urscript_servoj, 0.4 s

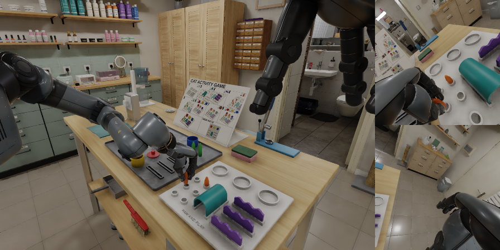R joints 89 67 -54 84 -103 85 -144, 650 -169 1264, 0 -1 -100, 100 0 0, 96, tips 17 -13 122, 29 106 123, 6 107 125, -18 107 121. L joints 31 50 -53 121 16 -97 96, 549 181 922, 0 0 -100, -83 -56 0, 5, tips 16 -35 123, 24 -57 124, 6 -57 124, -14 -43 56. Torso joints 700. Camera 493 -353 1319, 11 92 -38, 99 -12 -1
servoj([1.5599, 1.1736, -0.9464, 1.4619, -1.7899, 1.4778, -2.5156]) # right
rq_move(0) # right
set_thumb([0.017, -0.013, 0.122]) # right
set_index([0.029, 0.106, 0.123]) # right
set_middle([0.006, 0.107, 0.125]) # right
set_ring([-0.018, 0.107, 0.121]) # right
servoj([0.5351, 0.8725, -0.9240, 2.1068, 0.2865, -1.6990, 1.6779]) # left
rq_move(241) # left
set_thumb([0.016, -0.035, 0.123]) # left
set_index([0.024, -0.057, 0.124]) # left
set_middle([0.006, -0.057, 0.124]) # left
set_ring([-0.014, -0.043, 0.056]) # left
set_torso([0.700])

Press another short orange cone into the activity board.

servoj([0.5324, 0.8723, -0.9211, 2.1028, 0.2899, -1.6915, 1.6772]) # left
rq_move(255) # left
set_thumb([0.020, -0.061, 0.112]) # left
set_index([0.023, -0.041, 0.117]) # left
set_middle([0.006, -0.043, 0.117]) # left
